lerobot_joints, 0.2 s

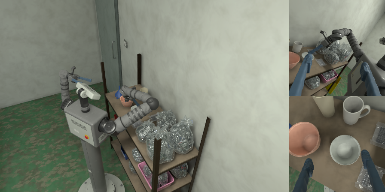R joints 124 38 -107 127 -119 88 61, 486 -112 1104, 45 4 -89, 5 -100 -3, 124. L joints 30 42 39 128 -80 110 -24, 294 266 1312, 15 -99 -7, -93 -16 32, 124. Camera -844 -1090 2480, 67 42 -62, 54 -84 1
{"right_j1.pos": 123.8, "right_j2.pos": 38.2, "right_j3.pos": -107.2, "right_j4.pos": 126.7, "right_j5.pos": -119.2, "right_j6.pos": 87.9, "right_j7.pos": 60.7, "right_grip.pos": 100, "left_j1.pos": 30.1, "left_j2.pos": 41.7, "left_j3.pos": 38.6, "left_j4.pos": 127.7, "left_j5.pos": -80.4, "left_j6.pos": 110.4, "left_j7.pos": -24.4, "left_grip.pos": 100}

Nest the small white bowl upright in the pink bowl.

{"right_j1.pos": 125.4, "right_j2.pos": 37.8, "right_j3.pos": -112.4, "right_j4.pos": 125.9, "right_j5.pos": -119.4, "right_j6.pos": 86.8, "right_j7.pos": 64.0, "right_grip.pos": 100, "left_j1.pos": 30.1, "left_j2.pos": 41.7, "left_j3.pos": 38.6, "left_j4.pos": 127.7, "left_j5.pos": -80.4, "left_j6.pos": 110.4, "left_j7.pos": -24.5, "left_grip.pos": 100}
